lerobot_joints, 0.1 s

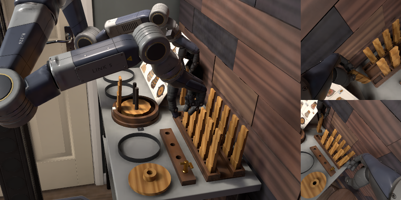R joints 102 57 -85 110 71 -69 -18, 398 -371 274, 0 0 -100, 94 34 0, 26, tips 15 26 124, 24 67 125, 6 67 125, -10 40 66, -21 39 59. L joints -17 27 -9 84 -7 -74 17, 553 24 201, 1 0 -100, -99 16 -1, 4, tips 14 -35 124, 24 -54 126, 6 -55 125, -10 -41 57, -22 -41 51. Torso joints 789. Base. Camera 149 -1027 703, 21 84 -50, 97 -23 3
{"right_j1.pos": 102.4, "right_j2.pos": 56.9, "right_j3.pos": -85.1, "right_j4.pos": 110.1, "right_j5.pos": 70.8, "right_j6.pos": -69.4, "right_j7.pos": -18.2, "right_grip.pos": 27, "right_thumb_x.pos": 14.9, "right_thumb_y.pos": 26.5, "right_thumb_z.pos": 124.2, "right_index_x.pos": 24.1, "right_index_y.pos": 66.7, "right_index_z.pos": 125.2, "right_middle_x.pos": 5.9, "right_middle_y.pos": 67.4, "right_middle_z.pos": 124.9, "right_ring_x.pos": -9.5, "right_ring_y.pos": 39.9, "right_ring_z.pos": 66.1, "right_little_x.pos": -21.1, "right_little_y.pos": 38.8, "right_little_z.pos": 59.5, "left_j1.pos": -16.6, "left_j2.pos": 26.7, "left_j3.pos": -8.8, "left_j4.pos": 84.0, "left_j5.pos": -6.5, "left_j6.pos": -74.2, "left_j7.pos": 16.6, "left_grip.pos": 5, "left_thumb_x.pos": 14.4, "left_thumb_y.pos": -35.4, "left_thumb_z.pos": 124.5, "left_index_x.pos": 24.3, "left_index_y.pos": -54.1, "left_index_z.pos": 126.0, "left_middle_x.pos": 5.9, "left_middle_y.pos": -55.4, "left_middle_z.pos": 125.3, "left_ring_x.pos": -10.0, "left_ring_y.pos": -41.4, "left_ring_z.pos": 56.6, "left_little_x.pos": -21.6, "left_little_y.pos": -41.4, "left_little_z.pos": 51.5, "t1.pos": 789.4, "forward.pos": 0.0, "left.pos": 0.0, "turn_left.pos": 0.0}

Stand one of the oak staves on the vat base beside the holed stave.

{"right_j1.pos": 102.3, "right_j2.pos": 56.9, "right_j3.pos": -85.1, "right_j4.pos": 109.9, "right_j5.pos": 70.7, "right_j6.pos": -69.3, "right_j7.pos": -18.2, "right_grip.pos": 27, "right_thumb_x.pos": 15.0, "right_thumb_y.pos": 26.8, "right_thumb_z.pos": 124.2, "right_index_x.pos": 24.0, "right_index_y.pos": 66.8, "right_index_z.pos": 125.2, "right_middle_x.pos": 5.9, "right_middle_y.pos": 67.5, "right_middle_z.pos": 124.9, "right_ring_x.pos": -9.6, "right_ring_y.pos": 39.8, "right_ring_z.pos": 65.9, "right_little_x.pos": -20.9, "right_little_y.pos": 38.8, "right_little_z.pos": 59.5, "left_j1.pos": -12.3, "left_j2.pos": 18.0, "left_j3.pos": -8.3, "left_j4.pos": 95.6, "left_j5.pos": -1.2, "left_j6.pos": -76.2, "left_j7.pos": 5.9, "left_grip.pos": 0, "left_thumb_x.pos": 17.1, "left_thumb_y.pos": -54.2, "left_thumb_z.pos": 117.7, "left_index_x.pos": 21.8, "left_index_y.pos": -44.1, "left_index_z.pos": 122.2, "left_middle_x.pos": 5.4, "left_middle_y.pos": -46.7, "left_middle_z.pos": 120.8, "left_ring_x.pos": -10.4, "left_ring_y.pos": -42.7, "left_ring_z.pos": 55.6, "left_little_x.pos": -21.3, "left_little_y.pos": -41.5, "left_little_z.pos": 50.9, "t1.pos": 789.5, "forward.pos": -0.2, "left.pos": 0.0, "turn_left.pos": 0.0}
